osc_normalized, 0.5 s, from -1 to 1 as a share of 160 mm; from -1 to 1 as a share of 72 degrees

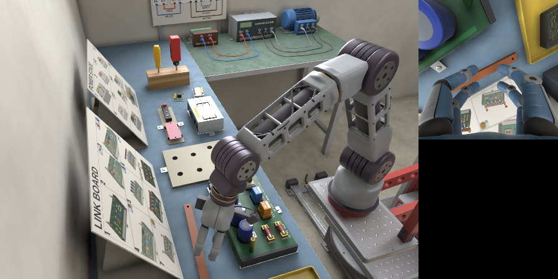R 915 168 46, 26 7 -96, 46 87 19, 34, tips 19 -25 146, 18 25 146, -18 25 147, -18 -25 147. Base. Camera 1037 591 715, -23 -75 -62, -96 29 0

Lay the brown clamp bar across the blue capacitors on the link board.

[-0.009, -0.060, 0.026, 0.196, -0.022, -0.555, 0.46, 0.000, 0.000, 0.000, 0.000, 0.000, 0.000, 0.000, 0.000, 0.000, 0.000, 0.000, 0.000, 0.000, 0.000, 0.000]
